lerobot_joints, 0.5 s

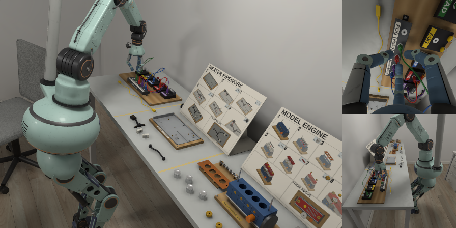R joints -37 32 94 -7 48 57, 409 319 112, 0 0 -100, 96 -27 0, 26, tips 0 -21 147, 18 10 146, -19 11 146. Torso joints 258. Base. Camera -364 -1293 807, 48 73 -48, 86 -50 9
{"j1.pos": -36.8, "j2.pos": 31.7, "j3.pos": 93.8, "j4.pos": -7.0, "j5.pos": 47.9, "j6.pos": 56.8, "grip.pos": 18, "thumb_x.pos": 0.0, "thumb_y.pos": -20.8, "thumb_z.pos": 146.6, "index_x.pos": 17.7, "index_y.pos": 10.3, "index_z.pos": 146.3, "middle_x.pos": -18.9, "middle_y.pos": 11.1, "middle_z.pos": 146.4, "t1.pos": 257.6, "forward.pos": 0.0, "left.pos": 0.0, "turn_left.pos": 0.0}

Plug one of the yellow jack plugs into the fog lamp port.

{"j1.pos": -36.4, "j2.pos": 28.0, "j3.pos": 96.0, "j4.pos": -4.2, "j5.pos": 47.0, "j6.pos": 60.4, "grip.pos": 18, "thumb_x.pos": 0.0, "thumb_y.pos": -20.9, "thumb_z.pos": 146.6, "index_x.pos": 17.4, "index_y.pos": 9.9, "index_z.pos": 146.2, "middle_x.pos": -18.2, "middle_y.pos": 10.6, "middle_z.pos": 146.3, "t1.pos": 257.6, "forward.pos": 0.0, "left.pos": 0.0, "turn_left.pos": 0.0}
